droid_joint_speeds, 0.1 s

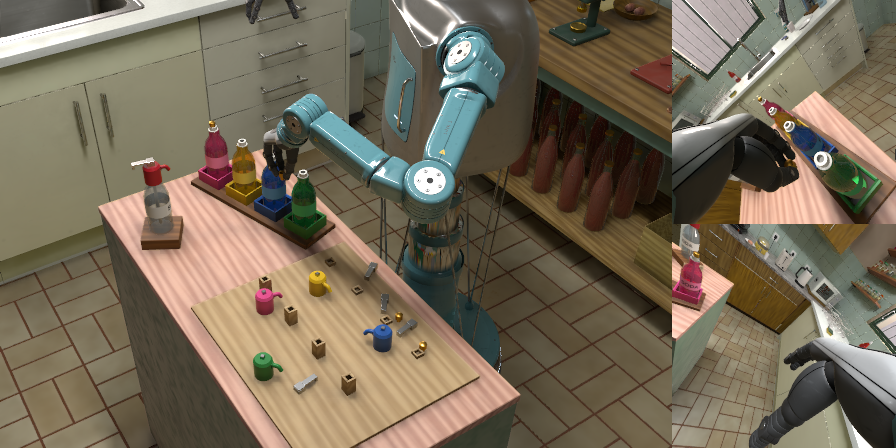R joints 27 122 -38 132 81 -30 39, 357 -426 1124, 0 0 -100, 100 0 0, 96, tips 15 -12 123, 21 106 124, 4 106 125. L joints 52 54 -47 117 78 -70 -10, 429 182 1055, 0 0 -100, -49 87 0, 9, tips 15 -35 124, 23 -60 125, 6 -58 125. Torso joints 396. Base. Camera 609 1622 2098, -16 -76 -63, -98 20 0

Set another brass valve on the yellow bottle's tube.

[-0.01, -0.01, 0.00, -0.01, 0.00, 0.00, 0.00, 0.00, 0.000, 0.000, 0.000, 0.000, 0.000, 0.000, 0.000, 0.000, 0.000, 0.55, -0.85, -0.21, -0.71, 0.19, -0.42, -0.49, 1.00, 0.000, 0.000, 0.000, 0.000, 0.000, 0.000, 0.000, 0.000, 0.000, 0.000, 0.000, 0.000, 0.00]
